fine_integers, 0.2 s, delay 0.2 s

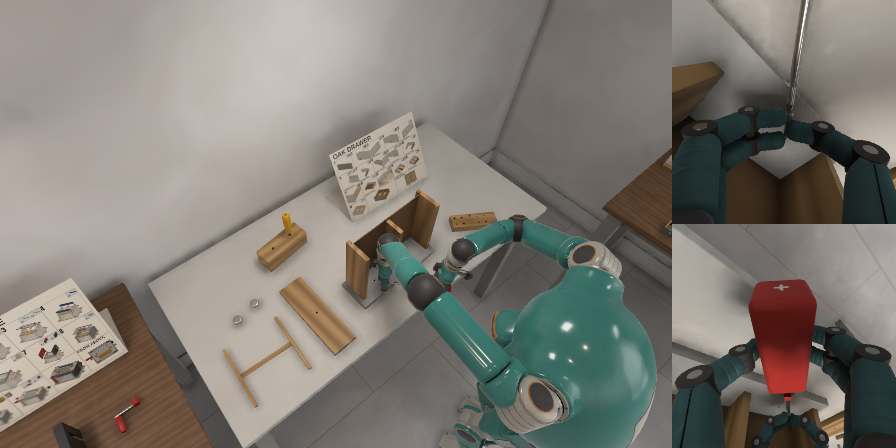R 408 -88 62, 16 15 -98, -47 88 6, 35, tips 0 -26 144, 12 26 147, -12 26 146. L 567 -6 47, 0 0 -100, -53 85 0, 0, tips 0 10 130, 12 -6 130, -12 -6 130. Base. Camera 223 682 1403, 38 -47 -80, -79 -61 -2
40801,-8798,6192,-7052,28631,1609,3471,0,-2565,14424,1152,2613,14650,-1151,2618,14620,56725,-560,4738,8657,-30199,-66,0,0,1005,12951,1151,-593,13037,-1151,-606,13014,0,0,0

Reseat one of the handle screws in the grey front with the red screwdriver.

40920,-8652,6304,-7051,28609,1617,1970,0,1611,12049,1151,-995,13119,-1152,-1172,12820,56685,-579,4743,8659,-30195,-63,0,0,792,12803,1151,-346,12911,-1151,-319,12798,-3,0,0
